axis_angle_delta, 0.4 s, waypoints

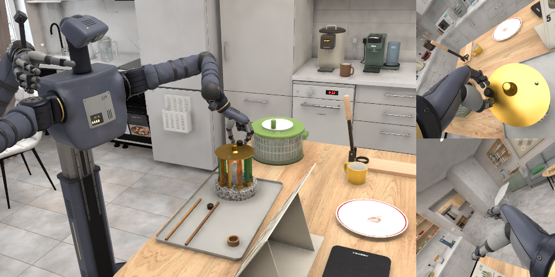R 516 -380 647, 95 29 -13, 30 -95 5, 96, tips 15 -12 123, 21 106 124, 4 106 125, -13 107 122, -28 104 102. L 517 337 197, 1 -1 -100, -85 -53 0, 33, tips 15 -22 125, 24 -70 125, 6 -71 125, -10 -40 66, -22 -39 59. Camera 1409 -892 866, -60 70 -40, 77 63 -6

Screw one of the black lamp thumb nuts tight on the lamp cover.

right position: 0.1 -0.1 0.0
left position: 0.1 0.1 -0.1; rotation: 0.00 0.02 1.00 47.8; gripper: 3.3; thumb: 0.0 0.0 -0.1; index: 0.0 0.0 0.0; middle: 0.0 0.0 0.0; ring: 0.0 0.0 0.0; little: 0.1 0.0 0.0
